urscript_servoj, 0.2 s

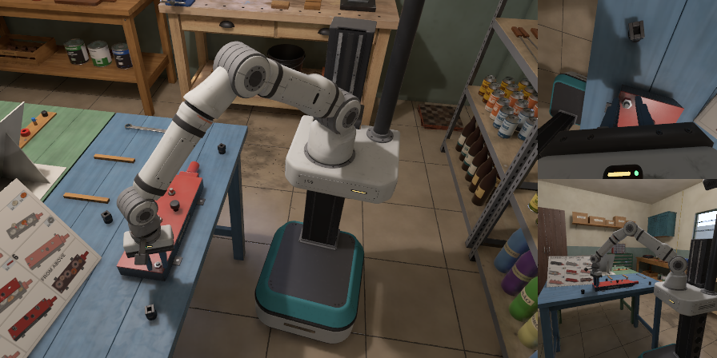R joints 35 50 84 0 46 117, 567 -360 56, -1 0 -100, 48 -88 0, 27. Torso joints 551. Base. Camera 1042 67 898, -70 -19 -68, -27 96 1
servoj([0.6164, 0.8726, 1.4675, -0.0067, 0.8081, 2.0336])
rq_move(192)
set_torso([0.551])
set_base([0.000, 0.000, 0.0000])

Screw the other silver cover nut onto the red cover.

servoj([0.6202, 0.8726, 1.4682, 0.0027, 0.8063, 1.5163])
